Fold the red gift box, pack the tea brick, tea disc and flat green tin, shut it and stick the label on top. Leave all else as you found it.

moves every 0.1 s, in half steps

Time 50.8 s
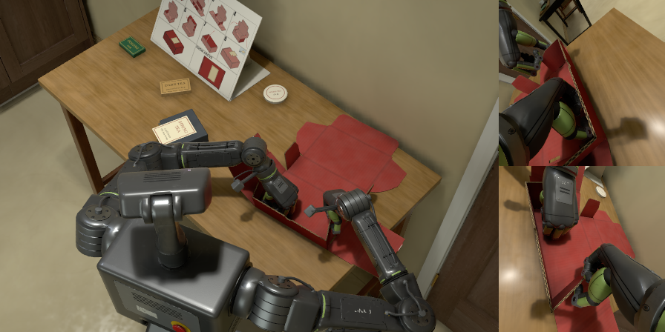C553 R548864474502599489485511598004t515517607i520528575m506543574r490540566l478539560e582830388 L514877489497600504420496559004t516481606i519469583m506456574r490460566l479461560e424835504

R458512512479500497500i500505513
R463514507487500499500i499506513
R469512499i500505509
R472510494i500500499
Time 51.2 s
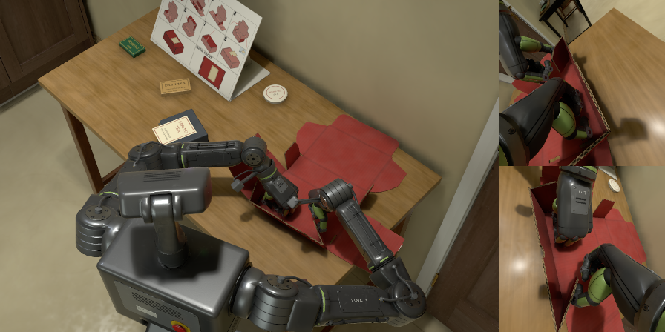C553 R540867475503598480485521597007t516517607i519535590m506543574r490540566l478539560e580833398 L514877489497600504420496559004t516481606i519469583m506456574r490460566l479461560e424835504

R478508495i500497494
R506498501i500497493
R534486504502500501500i500498496
R543472500509500502500
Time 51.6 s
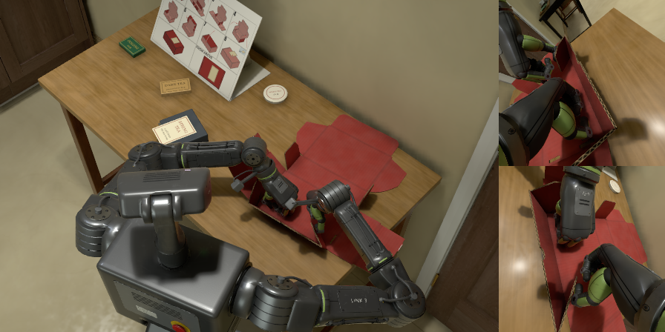C553 R540866474503598480485520597006t516517607i519532584m506543574r490540566l478539560e580833397 L514877489498600504420496559004t516481606i519469583m506456574r490460566l479461560e424835504

R541460492511500502500
R539448483513498501500
R541446474515496503500
R560468468511488504500
